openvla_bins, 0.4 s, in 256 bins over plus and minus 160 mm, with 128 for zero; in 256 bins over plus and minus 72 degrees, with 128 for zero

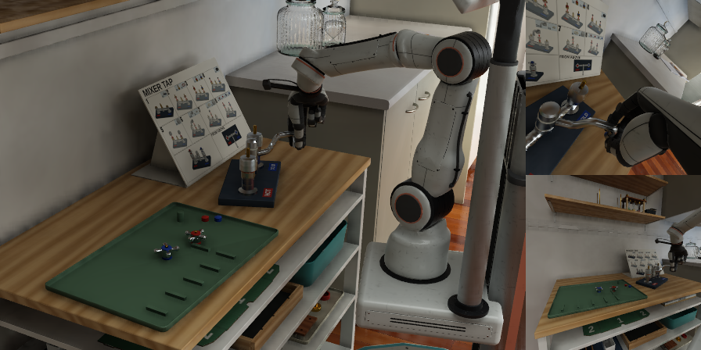R 98 -92 2058, -1 91 40, 0 -40 91, 1, tips 20 57 174, 35 88 179, 8 71 176, -14 61 79, -31 59 72. Base. Camera 857, 1 -92 -40

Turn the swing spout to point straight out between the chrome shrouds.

129 132 119 128 137 132 0 130 128 129 128 130 128 129 129 128 128 128 128 128 128 128 128 128 128
